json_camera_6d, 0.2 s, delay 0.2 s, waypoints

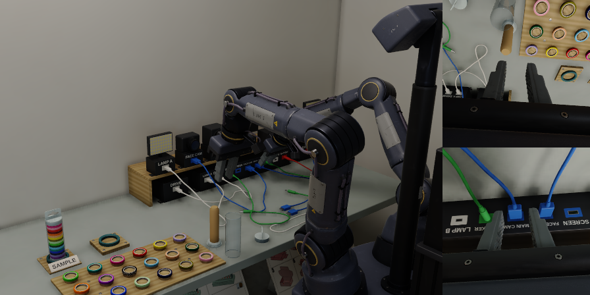R 165 51 2018, -37 62 69, -77 21 -60, 32. L 7 72 1428, -19 81 55, -80 20 -57, 25. Base. Camera 1593, 0 -94 -34
{"right": {"position": [0.165, 0.051, 2.018], "rotation": [0.515, 0.756, -0.405, -0.775, 0.207, -0.597], "gripper": 0.032}, "left": {"position": [0.007, 0.072, 1.428], "rotation": [0.577, 0.545, -0.609, -0.795, 0.204, -0.571], "gripper": 0.025}, "base": [0.000, 0.000, 0.000]}

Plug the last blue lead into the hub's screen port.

{"right": {"position": [0.191, 0.063, 1.948], "rotation": [0.799, 0.485, -0.357, -0.530, 0.286, -0.798], "gripper": 0.032}, "left": {"position": [0.007, 0.072, 1.428], "rotation": [0.576, 0.548, -0.607, -0.795, 0.202, -0.572], "gripper": 0.025}, "base": [0.000, 0.000, 0.000]}
